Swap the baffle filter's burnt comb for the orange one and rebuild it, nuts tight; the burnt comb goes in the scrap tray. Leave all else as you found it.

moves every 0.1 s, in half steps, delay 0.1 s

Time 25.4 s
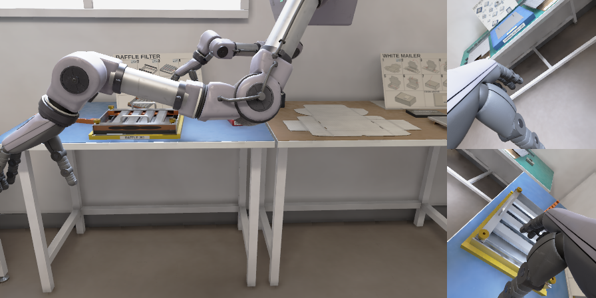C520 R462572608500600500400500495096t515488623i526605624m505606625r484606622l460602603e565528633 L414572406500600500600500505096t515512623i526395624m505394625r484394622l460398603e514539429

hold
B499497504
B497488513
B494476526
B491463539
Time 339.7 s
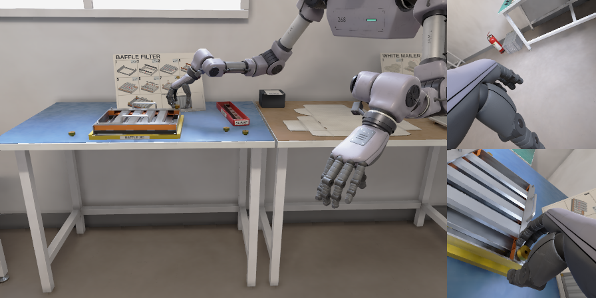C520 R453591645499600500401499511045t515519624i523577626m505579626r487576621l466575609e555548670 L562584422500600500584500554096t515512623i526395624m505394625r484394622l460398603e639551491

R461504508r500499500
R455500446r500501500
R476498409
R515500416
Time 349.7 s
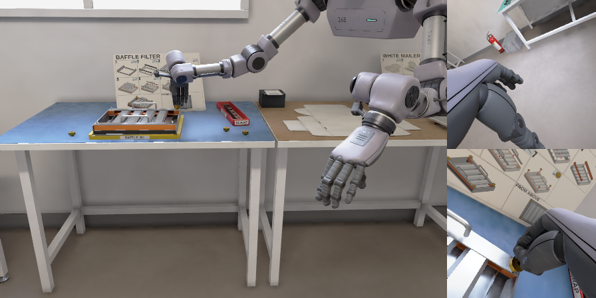C520 R448591647500600501496499600000t521554617i521559626m505555625r489549621l471550609e531540631 L562584422500600500584500554096t515512623i526395624m505394625r484394622l460398603e638551491

Rr500499500
hold
R499500492t500520488m500490495
hold
Rt499517490i498476490m500492496r500502500l500502500
Rt497499499i499491496m500503499r499511501l498510501
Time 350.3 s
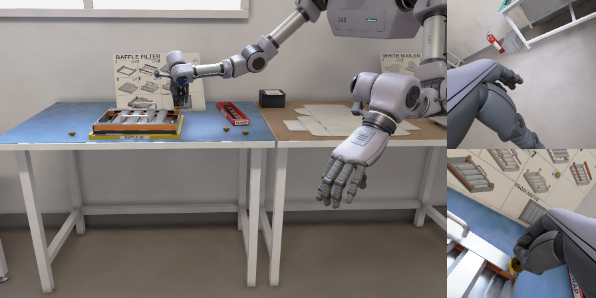C520 R448591648500600502496498600000t520554618i521559626m505552624r489548621l471550609e531541631 L563584422500600500584500554096t515512623i526395624m505394625r484394622l460398603e638551491

Rt496475505i501509499m500512500r498518501l496519501
Rt495465506i502516500m500518501r498520500l496520500
Rt496465506m500519501r499512499
Rt496464506r499510499l498508499
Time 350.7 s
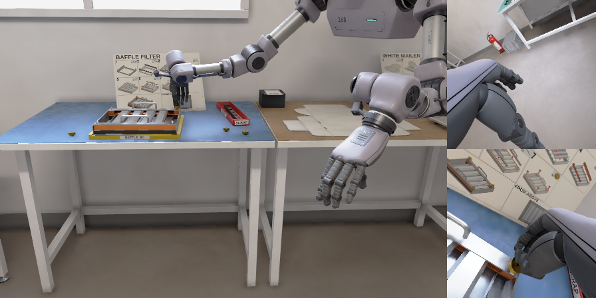C520 R447591648499600502496498600003t518547618i522566626m505563625r488565622l468567610e530540631 L562584422500600500584500554096t515512623i526395624m505394625r484394622l460398603e638551491

Rt497470504m500505500
Rt497472503
Rt498474502i500500499
Rt500494501i500499499
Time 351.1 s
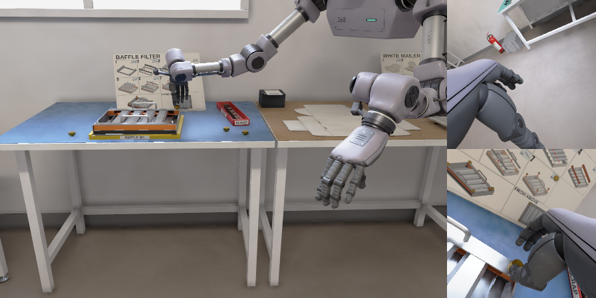C520 R447590647499600501496499600044t515516624i523575626m505575625r487575621l466575609e530540631 L562584422500600500584500554096t515512623i526395624m505394625r484394622l460398603e638551491

Rt501510501
Rt501514501
hold
hold
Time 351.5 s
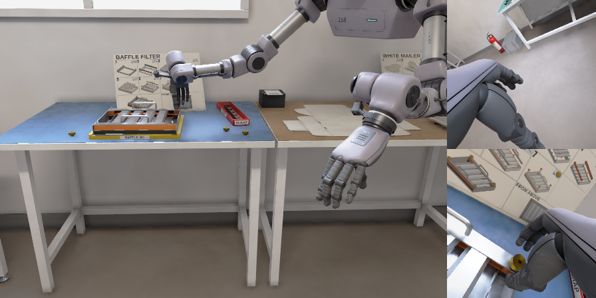C520 R447591647500600501496499600045t515514625i523574625m505575625r487575621l466575609e531540630 L562584422500600500584500554096t515512623i526395624m505394625r484394622l460398603e639551491

hold
hold
R501502496498478499500
R500504493497456498500
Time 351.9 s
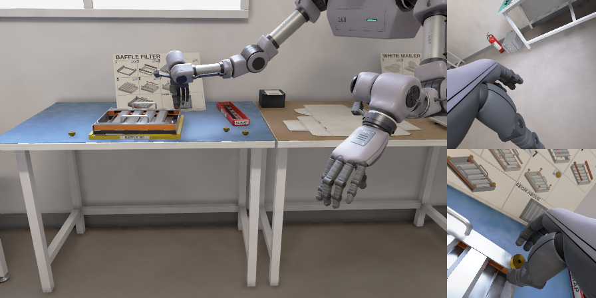C520 R447591646500600501494499600041t515519625i523574625m505575625r487575621l466575609e531540630 L563584422500600500584500554096t515512623i526395624m505394625r484394622l460398603e638551491

R504506495498438499500
R501502498499424502500
R502500501499418502500
R502500501500416500500
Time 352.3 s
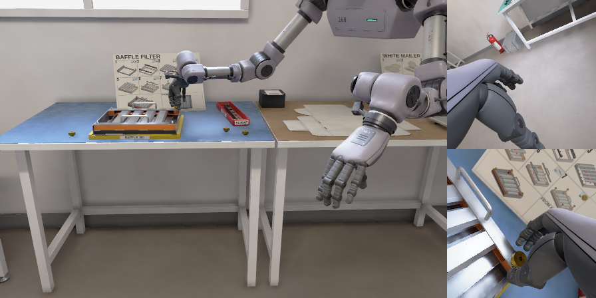C520 R448592645500600500448500586041t515519625i523574625m505575625r487575621l466575609e540548639 L563584422500600500584500554096t515512623i526395624m505394625r484394622l460398603e638551491

R500500500500416500500
R500500500497416500500
R502498501497418500500
R502498501497424500500
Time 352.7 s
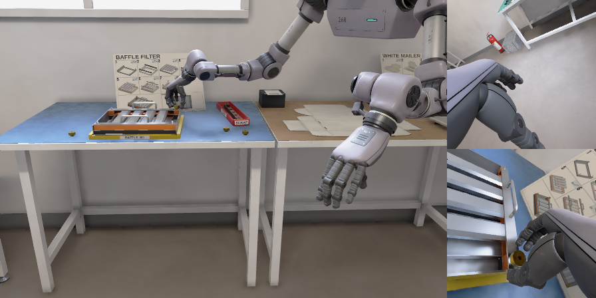C520 R448592645500600501409500541041t515519625i523574625m505575625r487575621l466575609e549551656 L563584422500600500584500554096t515512623i526395624m505394625r484394622l460398603e639551491

R500498500499450502500
R498498499499480502500
hold
R500500500
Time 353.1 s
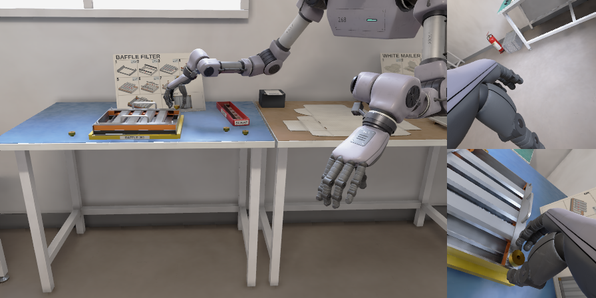C520 R448592645500600501401499512041t515519625i523574625m505575625r487575621l466575609e551548667 L563584422500600500584500554096t515512623i526395624m505394625r484394622l460398603e638551491

hold
hold
R500502500
R502502501
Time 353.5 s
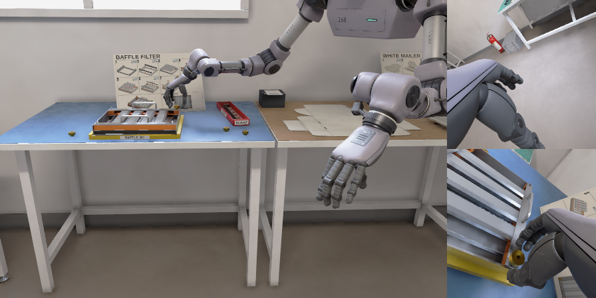C520 R448592645499600500401499512041t515519625i523574625m505575625r487575621l466575609e551548667 L563584422500600500584500554096t515512623i526395624m505394625r484394622l460398603e638551491

hold
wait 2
Rt500503499i500498500m500498500r500499500l500498500
Rt500506499i500495500m500495500r500496500l501495500
Rl501495500
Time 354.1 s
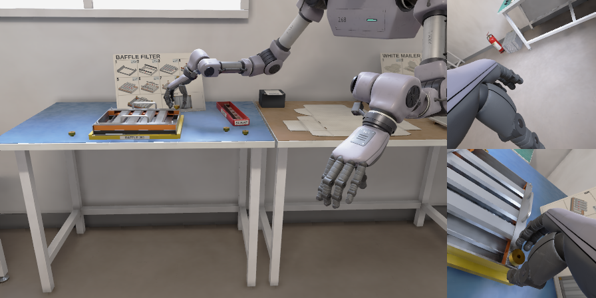C520 R448592645500600500401500512040t515519625i523574625m505574625r487575621l466575609e551548668 L563584422500600500584500554096t515512623i526395624m505394625r484394622l460398603e638551491

Rt500504500i500495500m500495500r500496500l501495500
Rt500503500i500495500m500495500r500496500l501495500
Rt500503500i500495500m500495500r500496500l501495500
Rt500503500i500495500m500495500r500496500l501496500
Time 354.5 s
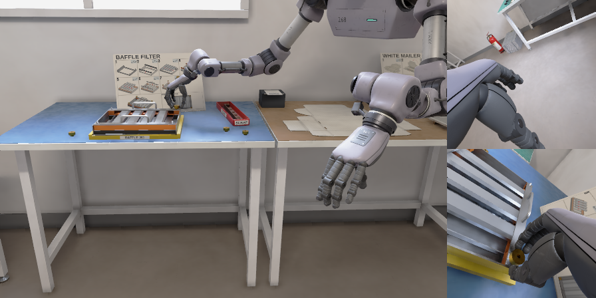C520 R448592645500600500401499512027t515525624i522567625m505568625r487570621l468568609e551548668 L563584422500600500584500554096t515512623i526395624m505394625r484394622l460398603e638551491

Rt500503500i500495500m500495500r500496500l501496500
Rt500504500i500497500m500495500r500496500l501496500
Rt500499500i500500499m500495500r500496500l501496500
R500500500m500495500r500496500l501496500
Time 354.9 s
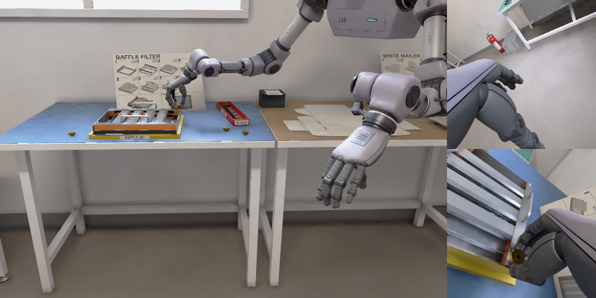C520 R448592645499600500401499512020t515527624i522564626m505562625r488565621l469563609e551548668 L563584422500600500584500554096t515512623i526395624m505394625r484394622l460398603e638551491

Rt501509498i499494498m500498499r501494500l501495500
Rt502524493i499486497m500495497r501493500
Rt503531489i499483495m500493496
R500500500500502500500i499483494
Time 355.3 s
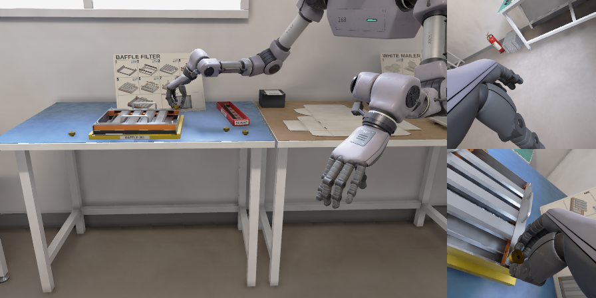C520 R448592645500600500401500512018t515528624i522563625m505560625r488558621l470557609e551548668 L563584422500600500584500554096t515512623i526395624m505394625r484394622l460398603e638551491

R498500499500510500500t504531488i498480493m500491496
R498500499500520500500t505534485i498478491m500490495
R498500499500530500500t506538482i498476490m500489495
R497500500500536500500t507539481
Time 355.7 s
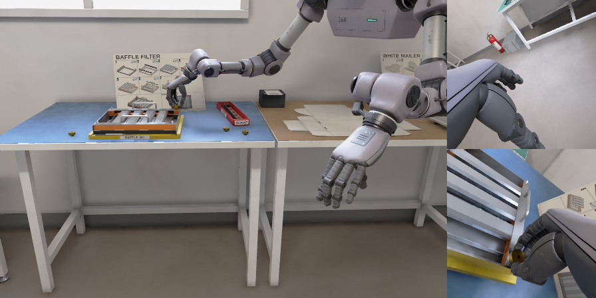C520 R448592645500600500402500520016t513530624i522562626m505559625r489555621l470556609e551548666 L563584422500600500584500554096t515512623i526395624m505394625r484394622l460398603e638551491

R497500500500538500500t509539481i498476490
R497500500501540498500
R499500502501540498500
R499500502500540500500t514539481
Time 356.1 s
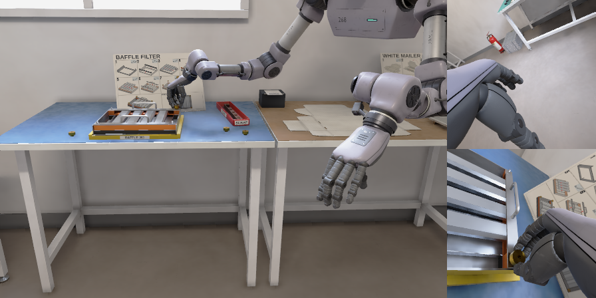C520 R448592645500600500411500545015t509531623i522561625m505559625r489555621l470556609e549551658 L563584422500600500584500554096t515512623i526395624m505394625r484394622l460398603e638551491

R499500502500542500500
R499500502501540498500
R499500502501530498500t518539481
R495498496500520500500i498476489m500494497
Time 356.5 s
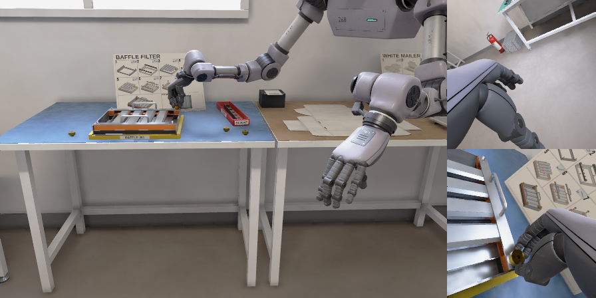C520 R449592646500600500427500568012t508532623i522561625m505556624r489555621l470556609e546551650 L563584422500600500584500554096t515512623i526395624m505394625r484394622l460398603e638551491

R494498495500516500500
R494498495499514502500
R494498495499514502500
R492498494500512500500t517537481i498475489m500496499
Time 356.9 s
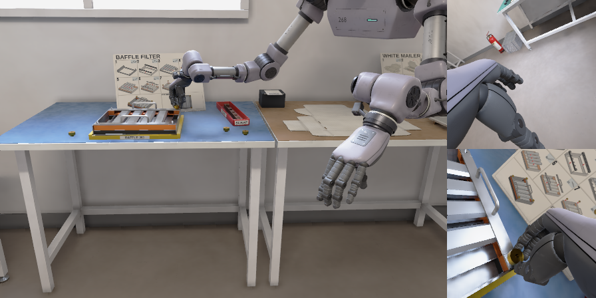C520 R449592646500600500436500577011t509532623i522561625m505555623r489555621l470556609e545551647 L563584422500600500584500554096t515512623i526395624m505394625r484394622l460398603e638551491

R489496492499512502500t515533483i498474488m500498499
R487496490499514502500
R486496492499512502500
R484494491499512502500
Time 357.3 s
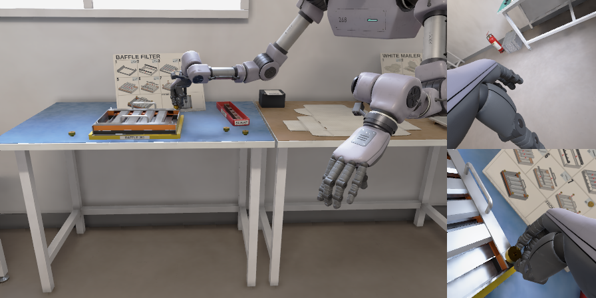C520 R450593647501600501444500583005t511536622i522561625m505550621r489555621l470556609e543550644 L563584422500600500584500554096t515512623i526395624m505394625r484394622l460398603e638551491

R484494491499512502500
R484494491498516503500
R484494491498524503500t508532483i498478490
R484494491499532502500t509535482i498476490m500497500r500499500l500499500
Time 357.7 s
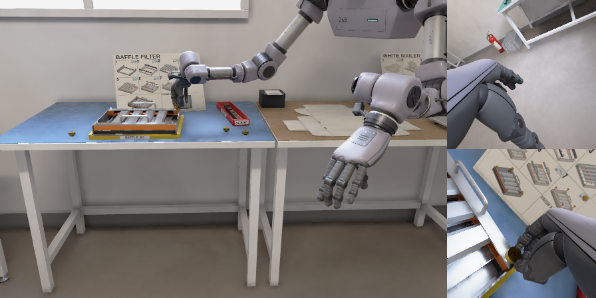C520 R450593647501600501453500588004t511536622i522561625m505549621r489555621l470556609e541549641 L563584422500600500584500554096t515512623i526395624m505394625r484394622l460398603e638551491

R484494491499528502500i498475490m500496500r500496500l501496500
R486494492499520502500
R486494492499512502500t513531484i498475489m500493497r500496500l501496500
R486494489499512502500
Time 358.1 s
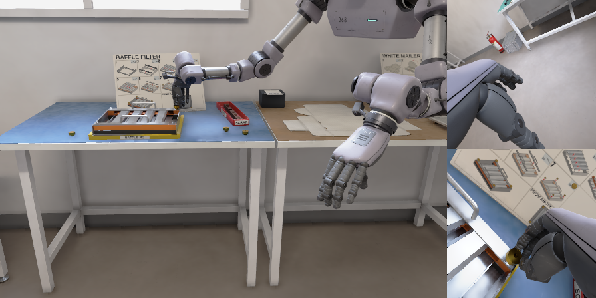C520 R450593647501600501471499596000t506542620i521558625m505552623r489552621l471553609e537547637 L563584422500600500584500554096t515512623i526395624m505394625r484394622l460398603e638551491

R489494484498512503500t509521488i498479490m500487494r500498500l500498500
R492496484498514503500t508518489m500484493r500498500
R492496484497522500500l500499500
R492496484497530500500i498479490l500499500
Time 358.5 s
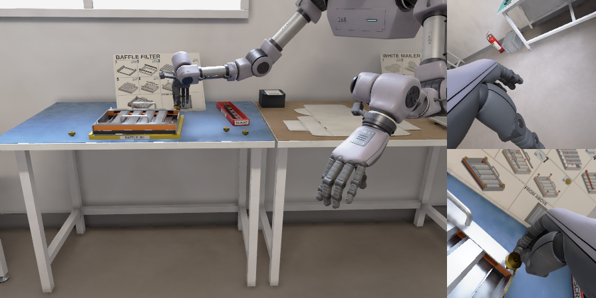C520 R449593648500600501481499598000t511554616i521554624m505559627r489549621l471551609e535545635 L563584423500600500584500554096t515512623i526395624m505394625r484394622l460398603e638551491

R492496484497520500500t508518489m500483492r500499500l500499500
Ri498479490
R492496484499500502500l500499500
Rt508518489m500482492r500499500
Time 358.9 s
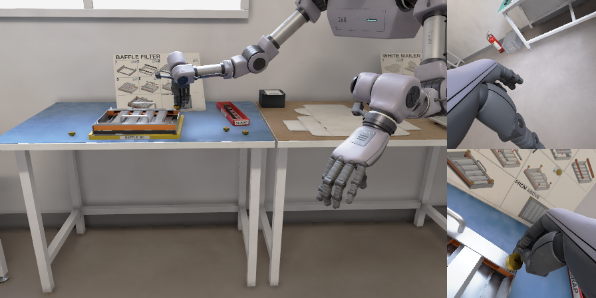C520 R449593648501600501496499600000t511555617i521553625m505559627r489548621l471550609e531541631 L563584422500600500584500554096t515512623i526395624m505394625r484394622l460398603e638551491

Ri498479490l500499500
R496500495500500500500
Rt508519488i498478489m500481491
hold
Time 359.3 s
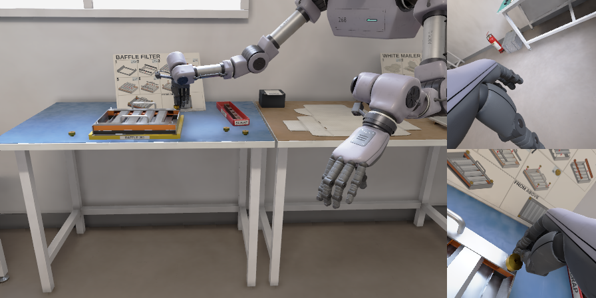C520 R449593648501600502496498600000t511554617i521552625m505558628r489547621l472549609e531541631 L563584422500600500584500554096t515512623i526395624m505394625r484394622l460398603e639551491

Rt508520488
R500500497500500500500
Rt508521487i498480490
hold
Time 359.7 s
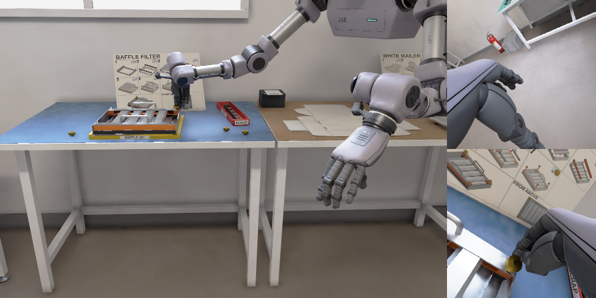C520 R449593649501600503497497600000t511553618i521549624m505558628r489547621l472549609e531541631 L563584422500600500584500554096t515512623i526395624m505394625r484394622l460398603e639551491

hold
R500500497500500500500t508521486
hold
Ri499483491
Ri499483492
Rt507521485
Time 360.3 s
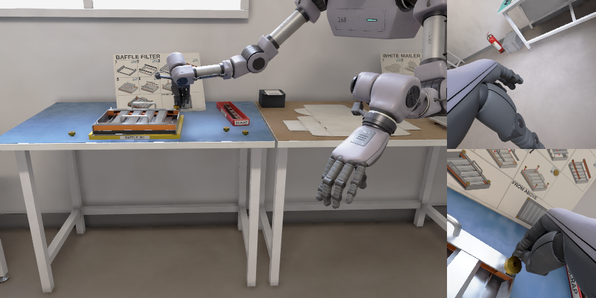C520 R449593649501600503498497600000t511554618i520547624m505558628r489547621l472549609e531541631 L563584422500600500584500554096t515512623i526395624m505394625r484394622l460398603e638551491

Rt506517488i499487494m500484492r500502501l500501500
Rt504499497i500502500m500496496r499511502l499506501
Rt502475504i502520503m500513499r498518501l495522501
Rt501466505i503531504m500515499r498520500l495524501
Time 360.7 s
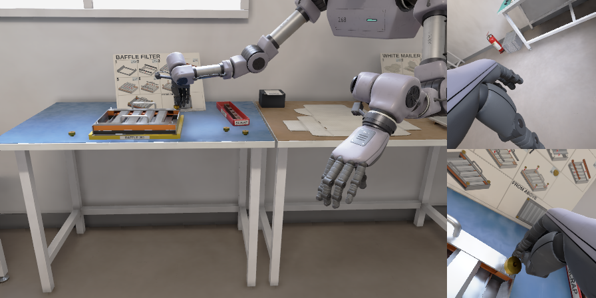C520 R449593649501600503498497600000t511552617i521548624m505558627r489554623l471552610e531541631 L563584422500600500584500554096t515512623i526395624m505394625r484394622l460398603e638551491

Rt501467506i502525503m500516499r499513499l497516499
Rt501466507m500508499r499511499l499506499
Rt504466506i500502498l499503499
Rt505463506i500500499m500501500
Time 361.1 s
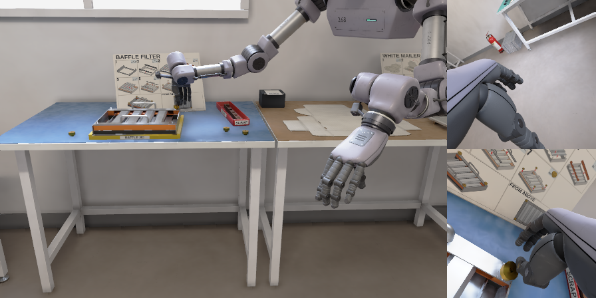C520 R449592651501600504498496600021t512539618i523575628m505574625r487572622l467573610e531541632 L562585423500600500584500554096t515512623i526395624m505394625r484394622l460398603e638551491

Rt507463506i500500499
Rt508464505
Rt509463504
Rt509461504
Rt510459504i500499499
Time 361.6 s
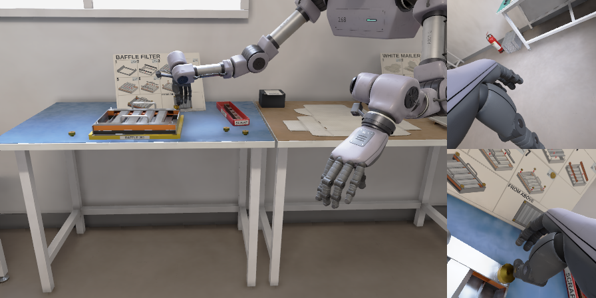C520 R450591652501600504498496600025t514535620i523575626m505575625r487575622l466575609e531541633 L563585423500600500584500554096t515512623i526395624m505394625r484394622l460398603e638551491

Rt511457503
Rt511454501
Rt511452500
Rt511451499
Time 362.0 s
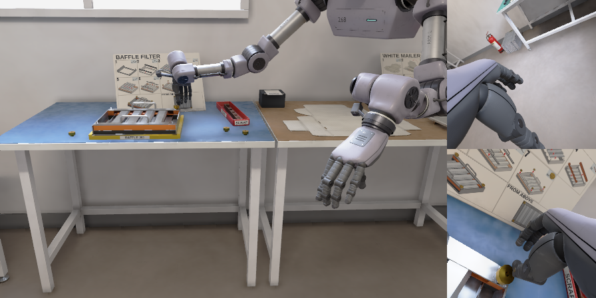C520 R450591653501600505498495600026t514533622i523574625m505575625r487575622l466575609e531541633 L563585423500600500584500554096t515512623i526395624m505394625r484394622l460398603e638551491

R492514461492488501500t511453499
R488512449489466502500t511455499
R488510443490446503500t511456499
R489510444493430502500t511456499
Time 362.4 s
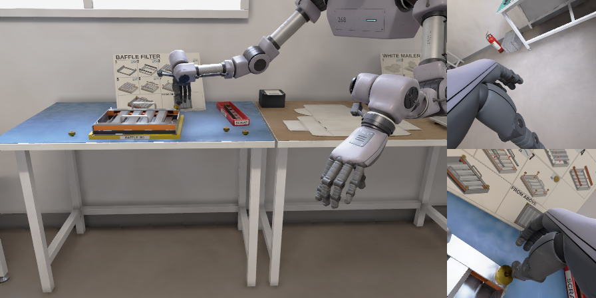C520 R449591653501600503487497599026t514533623i523574625m505575625r487575622l466575609e534543636 L563585424500600501584500554096t515512623i526395624m505394625r484394622l460398603e638551491

R493510450493418500500t511455500
R496510452493414500500t511457501
R498512456493414500500t512459501
R503518462493416500500t513466500
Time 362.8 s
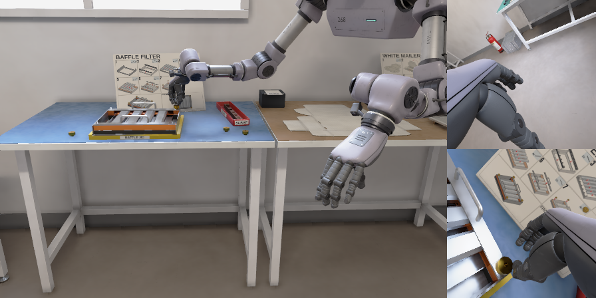C520 R448590650500600503437498578030t512530622i523574625m505575625r487575622l466575609e543550647 L562585424500600501584500554096t515512623i526395624m505394625r484394622l460398603e638551491

R504506495499416502500t497507500
R500498510499416502500t491520502
R499498504499432502500t492520501
R501498496499462502500t496512500
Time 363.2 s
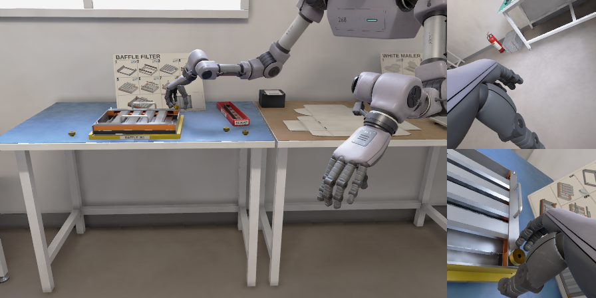C520 R448592646500600501404500529053t520507624i523574625m505575625r487575622l466575609e550549662 L563584422500600500584500554096t515512623i526395624m505394625r484394622l460398603e639551491

hold
R500500500498498499500t499502500
hold
hold
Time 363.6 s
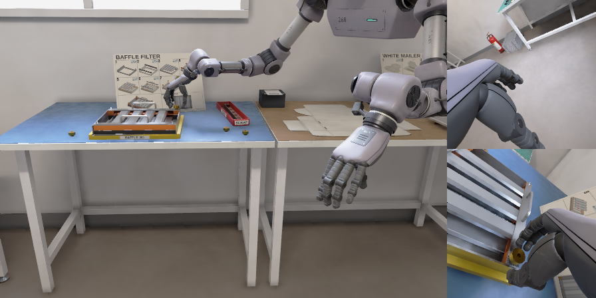C520 R448592645500600500401500513041t516519624i523574625m505575625r487575622l466575609e551548667 L563584422500600500584500554096t515512623i526395624m505394625r484394622l460398603e639551491

Rt500502500i500497500m500497500r500497500l501497500
Rt500505500i500495500m500495500r500495500l501495500
Rm500495500
Rt500505500i500496500m500495500r500495500l501495500
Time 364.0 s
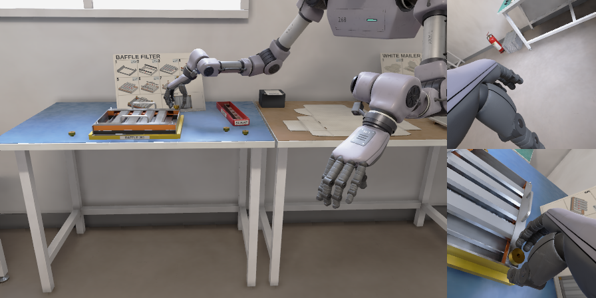C520 R448592645500600500401500513036t515521624i523571625m505572625r487572622l467572609e551547668 L563584422500600500584500554096t515512623i526395624m505394625r484394622l460398603e638551491

Rt500504500i500496500m500495500r500495500l501495500
Rt500504500i500496500m500495500r500495500l501495500
Rt500504500i500496500m500495500r500495500l501495500
Rt500505500i500495500m500495500r500495500l501495500
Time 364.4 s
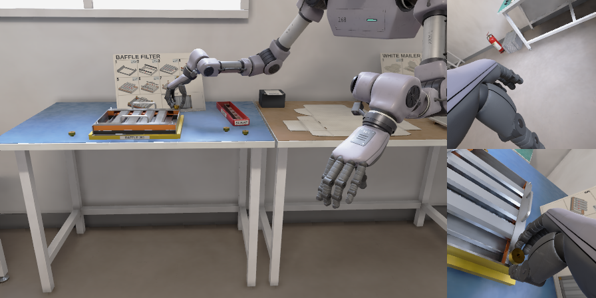C520 R448592646500600500401500513025t515526624i522566625m505566625r488566622l468566609e551547668 L563584422500600500584500554096t515512623i526395624m505394625r484394622l460398603e638551491

Rt500505500i500501500m500495500r500495500l501495500
Rt500500499i500501500m500495500r500495500l501495500
Rt500502500i500498500m500499500r500495500
Rt501516496i499490498m500496498
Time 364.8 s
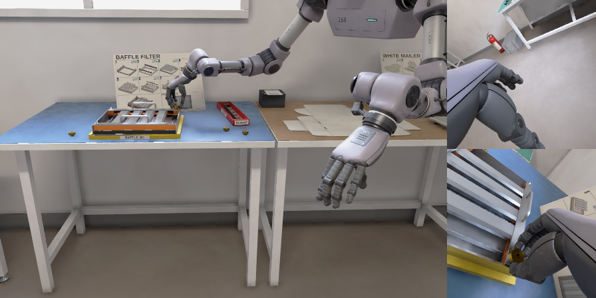C520 R448592646500600500401500513020t515529625i522566626m505561626r488560622l469560609e551547668 L563584422500600500584500554096t515512623i526395624m505394625r484394622l460398603e638551491

Rt503529490i499484495m500494496
Rt503531487i499484494m500492496
R500500500500504500500i499482494m500492497l500499500
R498500499500512500500t504533486i498479493m500491497r500499500
